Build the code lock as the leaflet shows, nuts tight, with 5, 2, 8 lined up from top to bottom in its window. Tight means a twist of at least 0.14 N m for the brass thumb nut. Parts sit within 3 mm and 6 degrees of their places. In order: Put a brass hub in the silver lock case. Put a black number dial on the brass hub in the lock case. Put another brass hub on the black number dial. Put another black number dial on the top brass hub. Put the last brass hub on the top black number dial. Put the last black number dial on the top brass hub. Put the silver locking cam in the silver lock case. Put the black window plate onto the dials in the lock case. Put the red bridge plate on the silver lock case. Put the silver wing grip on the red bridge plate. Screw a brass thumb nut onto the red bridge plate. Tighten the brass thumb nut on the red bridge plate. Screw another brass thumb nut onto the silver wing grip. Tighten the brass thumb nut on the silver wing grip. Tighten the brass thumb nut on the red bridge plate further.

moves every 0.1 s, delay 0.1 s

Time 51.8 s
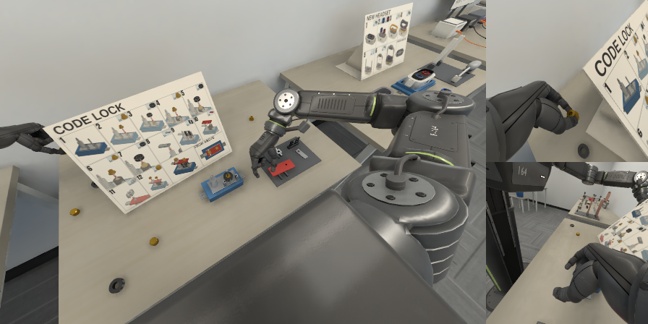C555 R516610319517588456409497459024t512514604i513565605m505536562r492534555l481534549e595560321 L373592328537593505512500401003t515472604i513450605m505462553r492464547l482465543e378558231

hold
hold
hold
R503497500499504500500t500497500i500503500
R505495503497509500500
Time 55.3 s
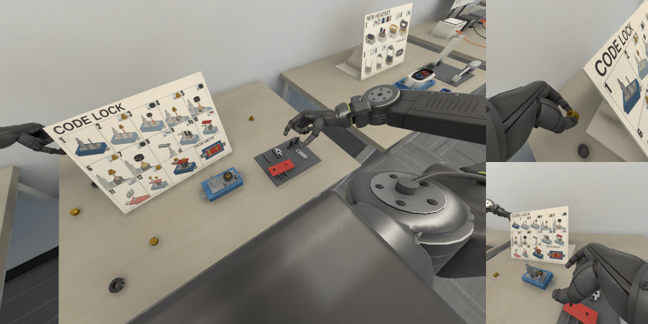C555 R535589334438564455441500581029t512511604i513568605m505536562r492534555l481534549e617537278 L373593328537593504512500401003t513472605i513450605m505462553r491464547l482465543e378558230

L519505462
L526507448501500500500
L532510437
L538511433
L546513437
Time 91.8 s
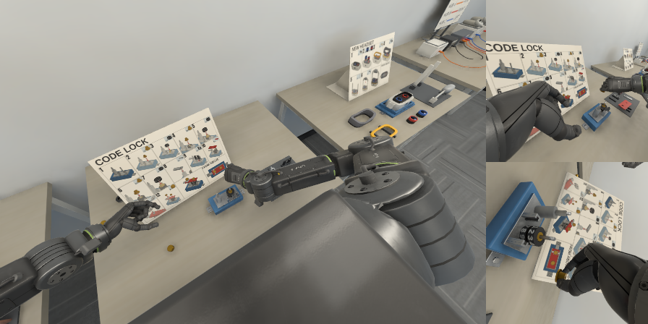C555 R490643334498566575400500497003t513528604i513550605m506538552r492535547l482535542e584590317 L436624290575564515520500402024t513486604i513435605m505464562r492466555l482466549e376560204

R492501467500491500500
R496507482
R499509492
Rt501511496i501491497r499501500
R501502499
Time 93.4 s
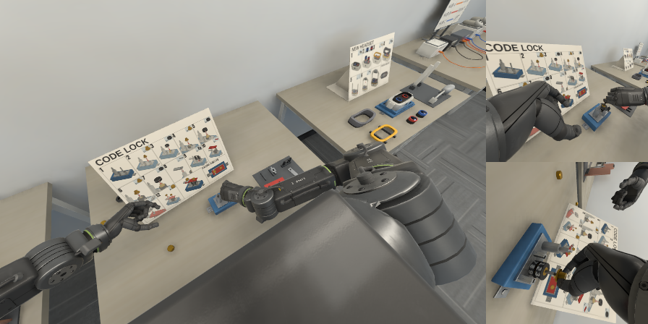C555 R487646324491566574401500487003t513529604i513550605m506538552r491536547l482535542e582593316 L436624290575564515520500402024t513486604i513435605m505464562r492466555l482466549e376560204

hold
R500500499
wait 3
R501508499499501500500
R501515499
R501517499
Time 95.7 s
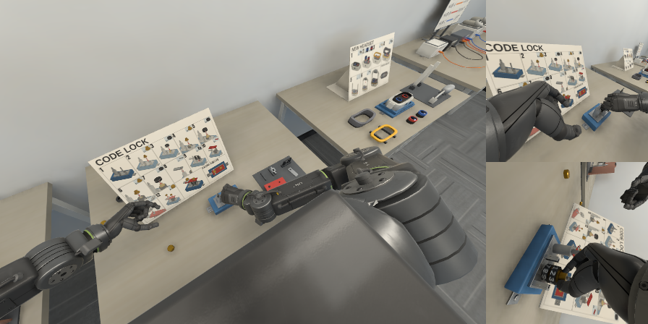C555 R487653324491567574401500488007t512526604i513553605m506538552r491536547l482535542e581596314 L436624291575564515520500402024t513486604i513435605m505464562r492466555l482466549e376560204

Ri500504500
Rt500498500i500502500m500499502r500500501l500499501
Rt500499500m500499506r500500503l500498504
Rt500499500i500501500m500499507r500499504l500499503
Rm500499506r501497504l501499505
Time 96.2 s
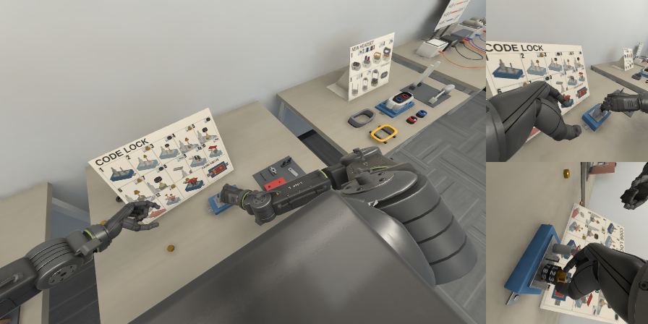C555 R487653324491567574401500488011t513523604i513557605m506537556r491536549l481534544e581596314 L436624291575564515520500402024t513486604i513435605m505464562r492466555l482466549e376560204

Rt500499500m500500502r500498505
Rm500500502
Rm500500502
Rr500500502l500500501
R501498499l500500501 L500500499t500503500i500497500
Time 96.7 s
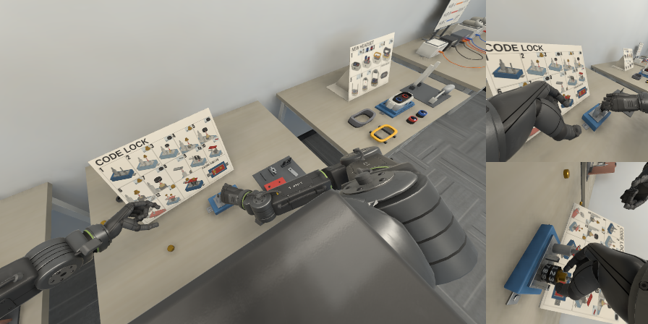C555 R487653324491567574401500488013t513522604i513558605m506536561r491534555l482533549e581596314 L436624290575564515520500402024t513486604i513435605m505464562r492466555l482466549e376560204

R501490499 L495505497500503504500
R501479499499500500500m500501501l500500501 L488512494500505509500
R503466500497502501500 L477522489499509516500
R505460501495503501500 L468530486499512521500
R508466502493506502500 L467528487499512521500
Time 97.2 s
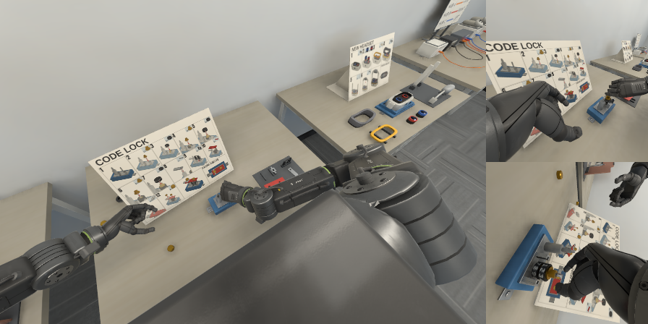C555 R488644324492569572401499490013t513522604i513558605m506537563r491534556l482533550e583592316 L430630288567574509512502401029t513489604i513432605m505464562r492466555l482466549e375553209

R509478503491507502500 L471522490499510519500
R510488504490508502500 L477517492500508516500
R511493504489508503500 L480514493500507514500
R512495503489508503500 L480513494500507513500
R512494503488509503500e507484504 L478511496500508513500e500501498
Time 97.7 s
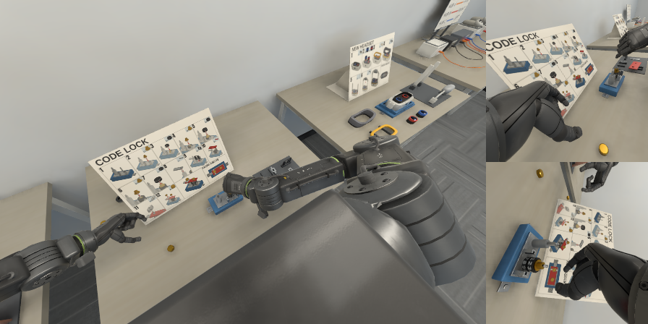C555 R492639325497578562400495500013t513522604i513558605m506537563r491534556l482533550e587587317 L419639284549587502499503400029t513489604i513432605m505464562r492466555l482466549e375549213

R512494504487509503500e508485504 L476510497500508514500e500502497
R513495504487510503500 L474509498501509516500e499504493
R513493505486510503500 L468505499502509519500e500497495
R517492505483513504500 L457505501503512525500e500495498
R522491507478516505500 L448504505505514529500e500495499
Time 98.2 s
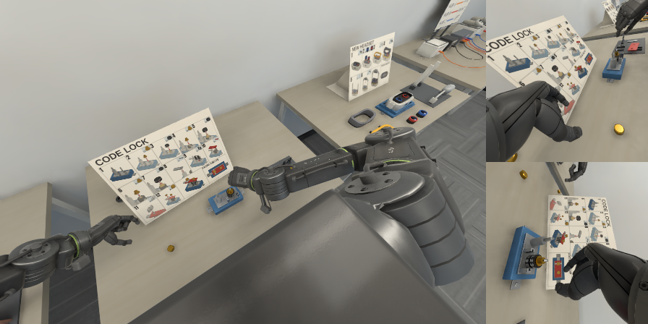C555 R497636326501589546401493516013t513522604i513558605m506537563r491534556l482533550e591580318 L409642283532595499487503401029t513489604i513432605m505464562r492466555l482466549e375549212

R526490507475519507500 L442500510507516531500
R529489507474520509500 L441495514508517531500
R530489504473521511500 L444496519509517531500
R531489503474521513500 L449498523510517531500
R532489501474521515500 L457506529512517530500
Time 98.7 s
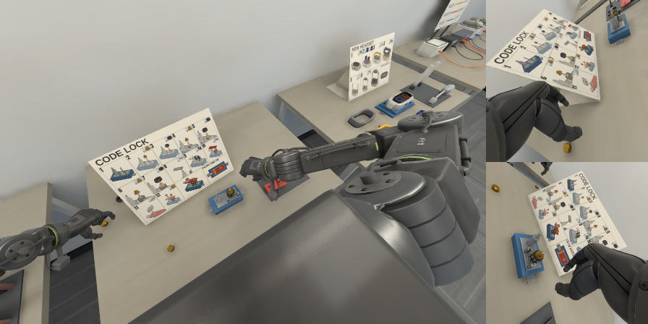C555 R508633328497599512411492545013t513522604i513558605m506537563r491534556l482533550e601564314 L385642290491599507463503407029t513489604i513432605m505464562r492466555l482466549e375547213

R533489500475520516500 L466513535514518530500
R533490498476520517500e512467486 L476522541515518529500e505569494
R533490496477520518500e516457477 L484529546516517529500e509588489
R534490494478520520500 L484535547517514529500e516600486
R536490490479520521500 L477537544519511530500e523592498
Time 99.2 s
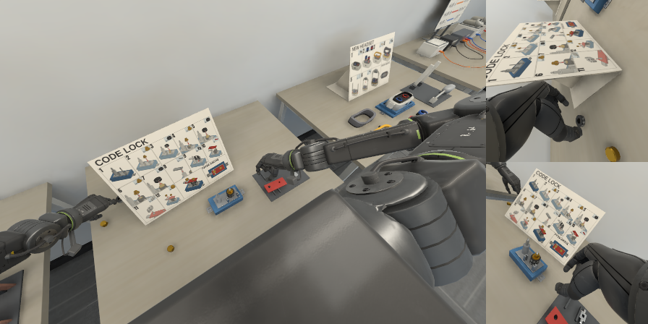C555 R520628326472594483430491571013t513522604i513558605m506537563r491534556l482533550e608546305 L378650308463587532438503421029t513489604i513432605m505464562r492466555l482466549e377565219

R535492488480519521500 L485534535516509523500
R534494487481519521500 L495526525512507516500
R531495486481518520500 L500516516508505510500
R528496486482518520500e516518440 L501509508e509516504
R523495488485515518500
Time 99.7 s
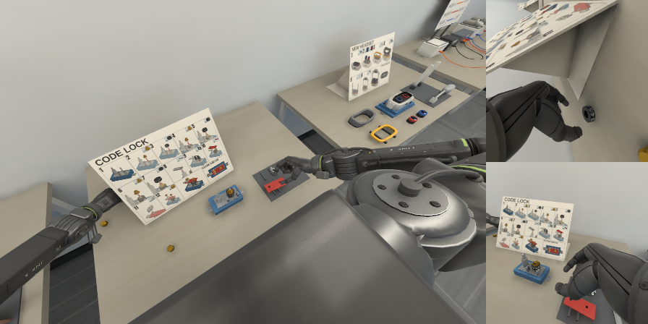C555 R532625322441576472453496588013t513522604i513558605m506537563r491534556l482533550e617547282 L373660319448570549431500428029t513489604i513432605m505464562r492466555l482466549e384584222

R517496491489512514500 L501501501
R511497494493508508500 L501500500
R506499497496504504500
hold
hold
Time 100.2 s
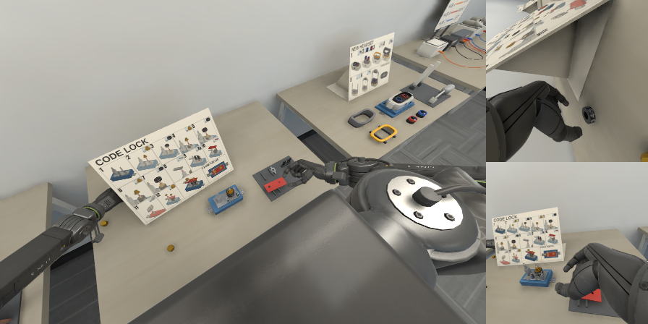C555 R537624320429564472464500593013t513522604i513558605m506537563r491534556l482533550e619550272 L373660320448570550431500428029t513489604i513432605m505464562r492466555l482466549e384585223

hold
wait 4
L499499499
R499500499
hold
hold
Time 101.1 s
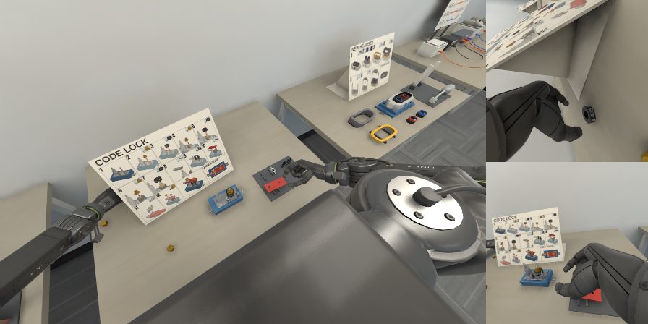C555 R537624320429564472464500593013t513522604i513558605m506537563r491534556l482533550e619550272 L373660320448569550431500428029t513489604i513432605m505464562r492466555l482466549e384584223

hold
L497507502
L494514505
L493518507
L494518506
L496517503
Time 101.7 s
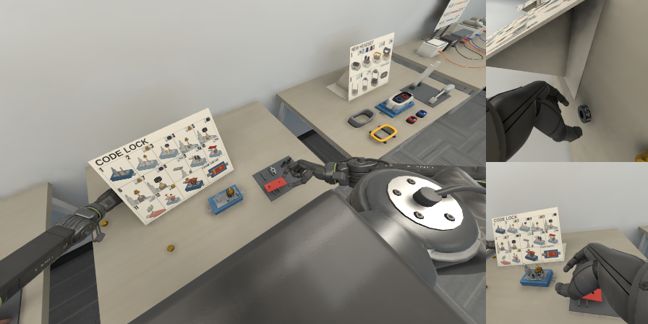C555 R536624320429564472464500593013t513522604i513558605m506537563r491534556l482533550e619550272 L371664321448570550431500428029t513489604i513432605m505464562r492466555l482466549e386585229

L498514501
R501499498 L499509499
L500505499
hold
hold
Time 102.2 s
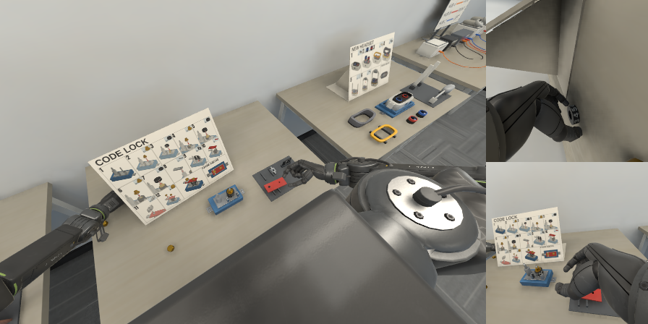C555 R537624320429564472464500593013t513522604i513558605m506537563r491534556l482533550e619550272 L370669322448569550431500428029t513489604i513432605m505464562r492466555l482466549e387586232

hold
hold
Lt500494500i500505500l501501501
hold
Li500505500
Lt500496500i500505500
